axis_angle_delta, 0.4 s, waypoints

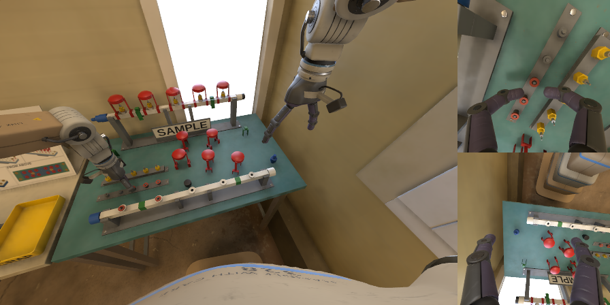R 385 -222 312, 0 0 -100, -22 98 0, 126, tips 0 -74 146, 0 74 147. L 455 334 45, 0 0 -100, 79 61 0, 29, tips 0 23 130, 0 -23 130. Base. Camera 97 -11 588, 65 -10 -75, -15 -99 0

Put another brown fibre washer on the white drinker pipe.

right position: 0.0 0.0 0.0; rotation: 1.00 -0.08 -0.01 0.1; index: 0.0 0.0 0.0
left position: -0.1 0.0 -3.0; gripper: 2.9; index: 0.0 0.0 0.0
base: 0.0 0.0 0.0
